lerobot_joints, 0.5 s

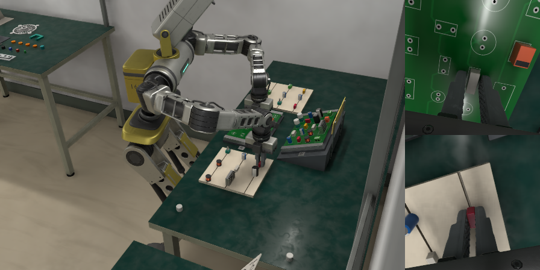R joints 102 38 -121 100 -85 65 -15, 445 -176 808, 0 0 -100, 96 -27 0, 9. L joints 78 29 -90 106 79 -87 -25, 396 74 818, 0 0 -100, 98 -21 0, 18. Torso joints 343. Base. Camera 628 -1536 1936, -23 78 -59, 97 25 -5
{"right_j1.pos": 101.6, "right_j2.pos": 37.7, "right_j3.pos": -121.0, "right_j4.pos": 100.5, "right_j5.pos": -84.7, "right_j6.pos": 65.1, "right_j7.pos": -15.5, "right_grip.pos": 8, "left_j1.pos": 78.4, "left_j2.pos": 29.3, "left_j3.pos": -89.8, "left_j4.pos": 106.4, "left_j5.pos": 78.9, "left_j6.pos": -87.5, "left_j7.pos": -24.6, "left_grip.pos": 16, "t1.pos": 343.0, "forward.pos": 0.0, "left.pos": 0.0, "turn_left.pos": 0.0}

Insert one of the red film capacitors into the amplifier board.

{"right_j1.pos": 107.4, "right_j2.pos": 37.1, "right_j3.pos": -119.9, "right_j4.pos": 103.7, "right_j5.pos": -80.3, "right_j6.pos": 68.6, "right_j7.pos": -13.5, "right_grip.pos": 0, "left_j1.pos": 81.9, "left_j2.pos": 31.7, "left_j3.pos": -86.9, "left_j4.pos": 106.6, "left_j5.pos": 83.2, "left_j6.pos": -90.7, "left_j7.pos": -27.3, "left_grip.pos": 16, "t1.pos": 342.4, "forward.pos": 0.0, "left.pos": 0.0, "turn_left.pos": 0.0}
